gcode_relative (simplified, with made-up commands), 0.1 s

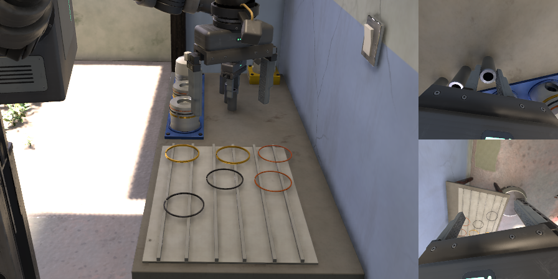R 418 -402 408, 0 0 -100, -97 -26 0, 110. L 627 442 65, 0 0 -100, -64 -77 0, 33. Base. Camera 260 -1056 700, 16 87 -47, 98 -18 2

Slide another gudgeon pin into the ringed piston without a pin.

T2 G91 G1 X0.4 Y-0.3 Z21.4 A-0.7 B-0.6 C0.5 S17.6
